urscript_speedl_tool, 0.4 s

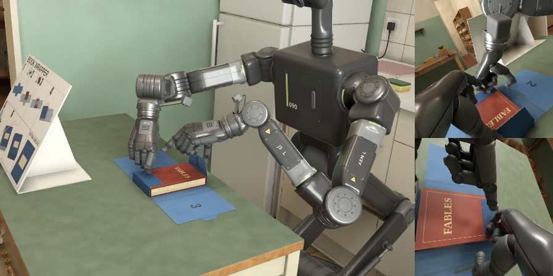R -127 560 1235, 1 98 20, -7 20 -98, 28, tips 16 18 106, 16 77 107, 6 43 74, -10 40 66, -22 39 60. L -36 505 1211, -42 88 22, 90 36 25, 74, tips 17 15 122, 15 -104 124, 6 -44 74, -10 -40 66, -22 -39 60. Base. Camera 589, 2 35 94, 100 -5 0

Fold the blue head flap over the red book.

speedl(in_tool([0.000, 0.000, 0.000, 0.00, 0.00, 0.00]), a=5) # right
rq_move(178) # right
set_thumb([0.000, 0.000, 0.000]) # right
set_index([0.000, 0.000, 0.000]) # right
set_middle([0.000, 0.000, 0.000]) # right
set_ring([0.000, 0.000, 0.000]) # right
set_little([0.000, 0.000, 0.000]) # right
speedl(in_tool([-0.049, -0.036, 0.023, -0.03, 0.21, -0.32]), a=5) # left
rq_move(72) # left
set_thumb([0.004, -0.010, 0.005]) # left
set_index([0.000, 0.000, 0.000]) # left
set_middle([0.000, 0.000, 0.000]) # left
set_ring([0.000, 0.000, 0.000]) # left
set_little([0.000, 0.000, 0.000]) # left
set_base([0.000, 0.000, 0.000])
